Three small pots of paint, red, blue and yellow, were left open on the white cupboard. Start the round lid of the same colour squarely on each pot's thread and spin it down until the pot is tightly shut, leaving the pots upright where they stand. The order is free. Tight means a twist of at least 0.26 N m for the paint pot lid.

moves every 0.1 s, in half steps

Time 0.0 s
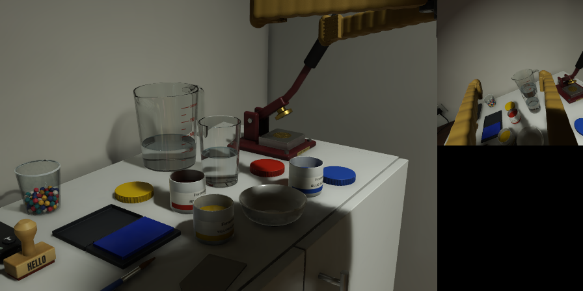C519 R523518424425518564566524571140

R500500500500500500460
R504506504509496486460
R508514510522492465460
R513524519535484444500
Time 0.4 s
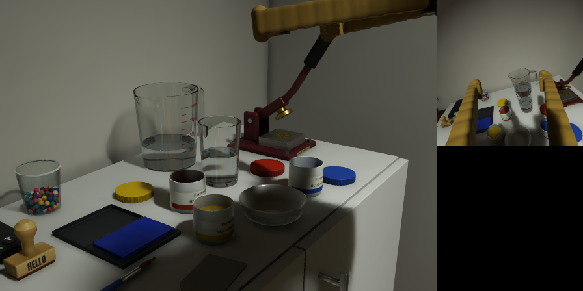C519 R524521426426524563565504576140

R519532525546474424500
R525540527550466414500
R529542531552462412460
R528544533550456414460
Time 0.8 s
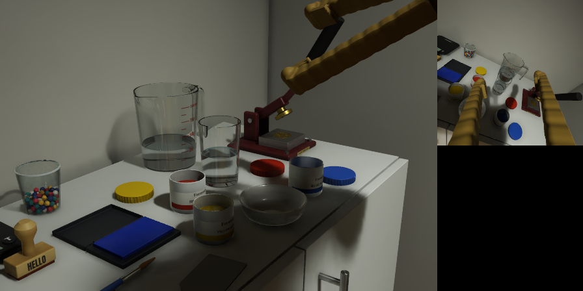C519 R529530432432546557525441577113

R526546533546450416462
R526546533544442418500
R526544533542438420500
R525542531538438428500
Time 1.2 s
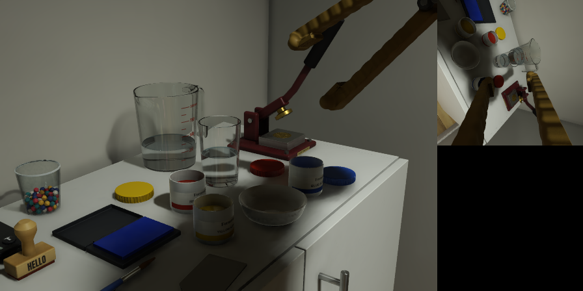C519 R535540440443567548452426547080

R523540527531438437500
R521538525525440441500
R519536523523440447500
R521534521520440451500
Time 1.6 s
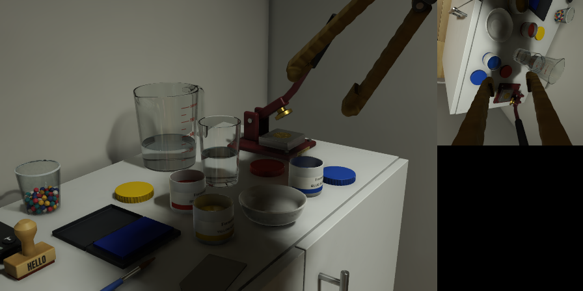C519 R539548445454580538413450500080

R523538521518434451500
R521542525517426449500
R523546527515418449500
R525546527513410449500
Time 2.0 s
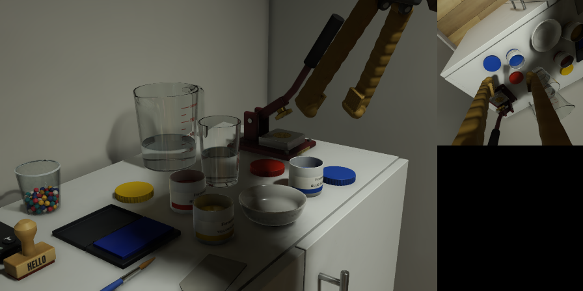C519 R544556450466590527415483451080

R525548525508406450500
R523552523504402454500
R521552521500400458500
R517548517496400462500
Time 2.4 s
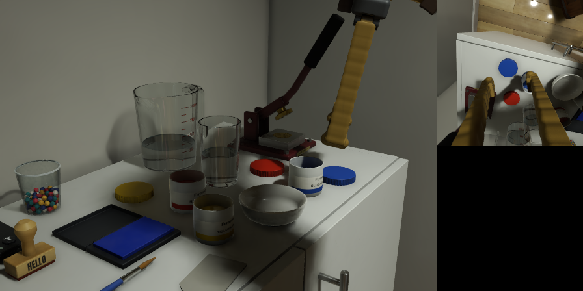C519 R549569456487599510481507402080

R513540513492406468500
R508532506491426478500
R504522502493452486500
R500510500496478494500
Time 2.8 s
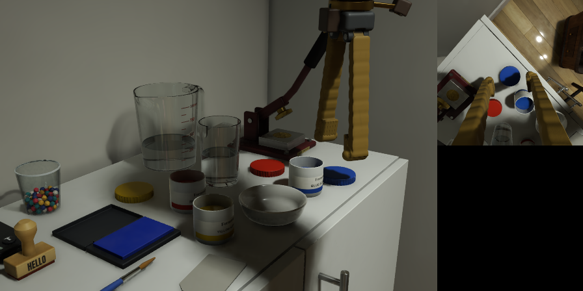C519 R551575458500600500530500405080

hold
R500498500500500500500
hold
R500506500
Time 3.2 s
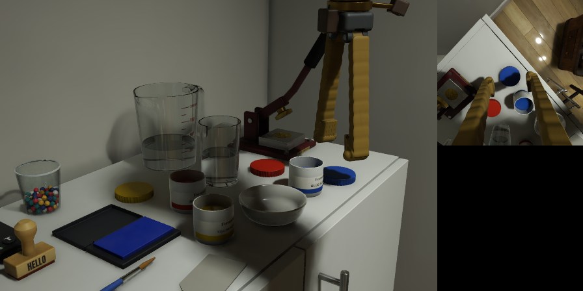C519 R551575458500600500531500405080

R498528500
R500548502
R500552500
R500544500
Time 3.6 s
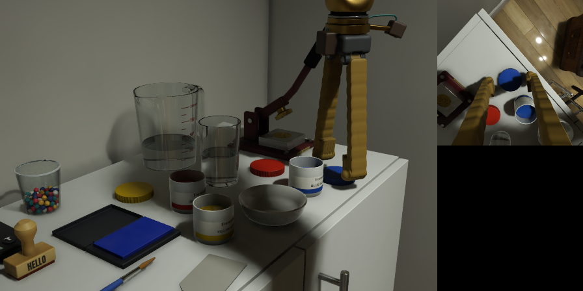C519 R551585458500600500531500405080

R500530500
R500518500
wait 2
R500500498500500500468
hold
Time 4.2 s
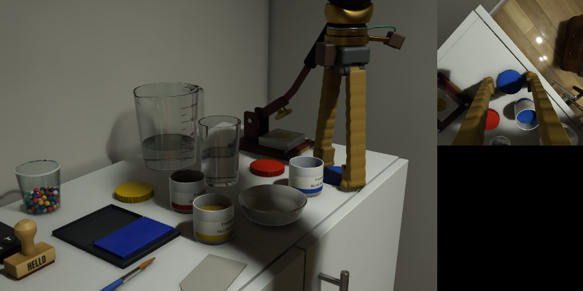C519 R551588458500600500531500405080

hold
R500500500
hold
hold
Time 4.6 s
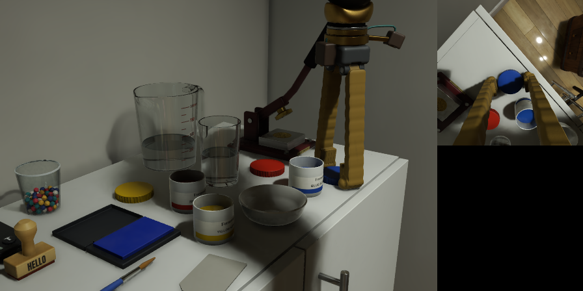C519 R551588458500600500531500405064

hold
hold
hold
hold
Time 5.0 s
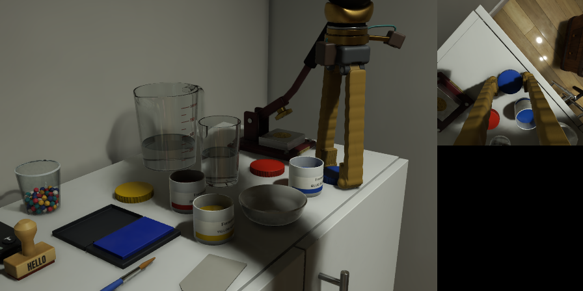C519 R551588458500600500531500405061

hold
hold
R500484500
R500462500500498500500
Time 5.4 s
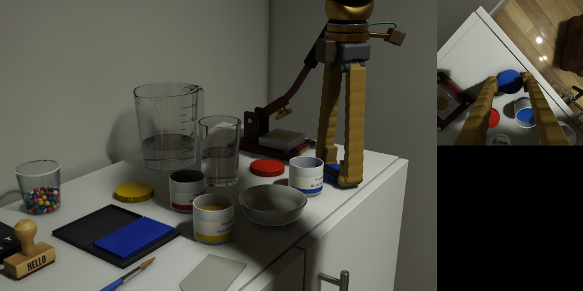C519 R551585458500600500531500405061

R502446494500482500500
R503442486500464500500
R503446480502456500500
R501460478502460500500
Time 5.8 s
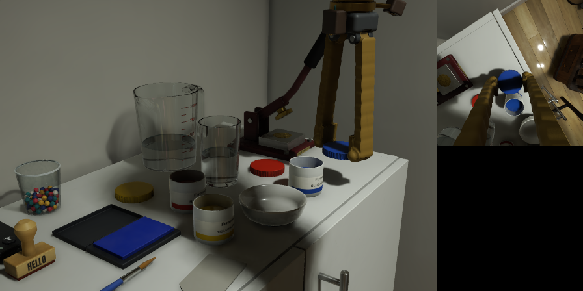C519 R551574455500600501555501416060

R501478486502476500500
hold
R500498500
hold
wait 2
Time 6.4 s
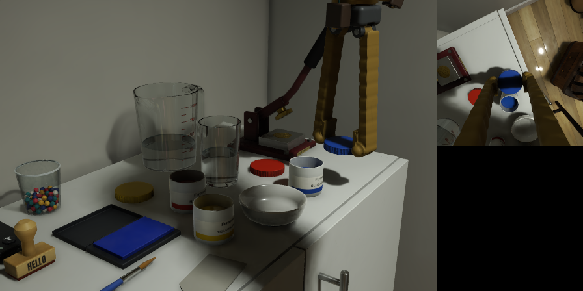C519 R551572453499600502560502420060

R490488492504480502500
R479476483508458502500
R463474472514440501500
R452480462516426501500
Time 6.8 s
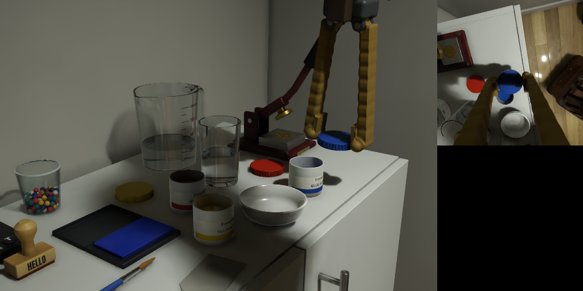C519 R548569451498600506576505435060

R448490459518420499500
R452506464518422497500
R465518476514438497500
R483522489510458498500
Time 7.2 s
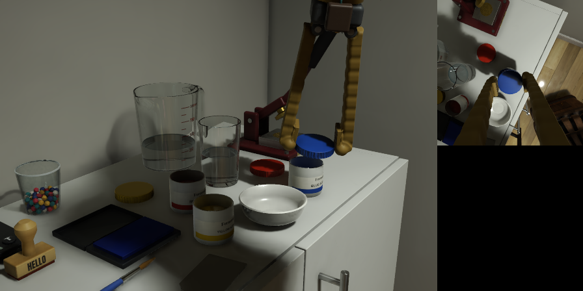C519 R537569442494598518599508493060

R492524500504478500500
R496524506
R496518510
R496508510498500500500
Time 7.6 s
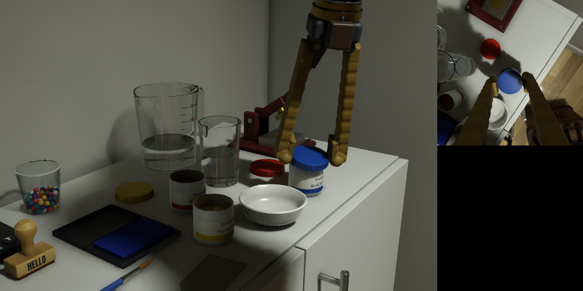C519 R535574443492598519600508503060

R496502510492500496500
R496500510488500493500
R498502506482500493500
R500504504480500493500
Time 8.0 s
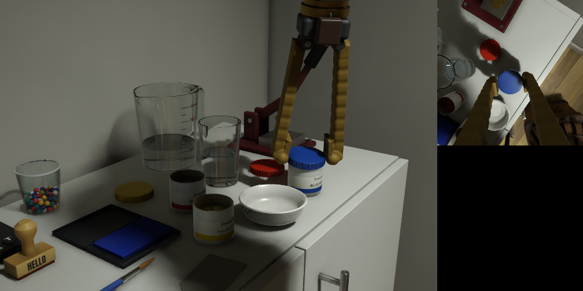C519 R534575445496599510600504503060

R500506504482500493500
R498506502486500493500
R500508500
R500508500
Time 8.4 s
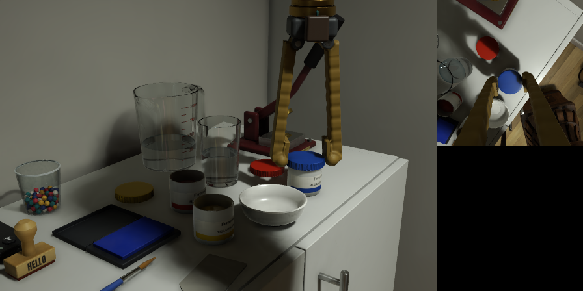C519 R534576446500600500600500503060

R500506500
hold
hold
hold
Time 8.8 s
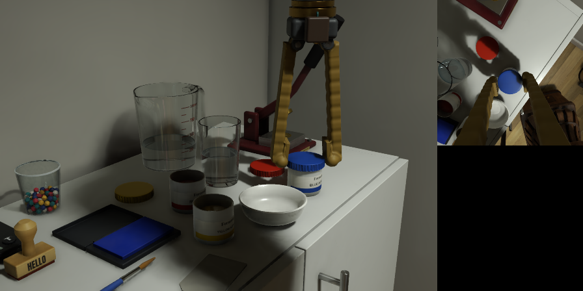C519 R534576446500600500600500503060

hold
hold
hold
R500512500500516500500
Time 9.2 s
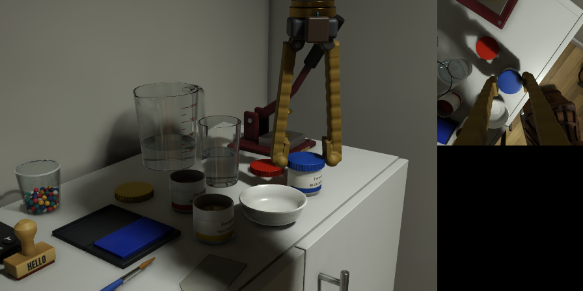C519 R534576446500600500600500503060

R500518498500534500500
R500520498500558500500
R500520498500578500500
R500522498500586500500
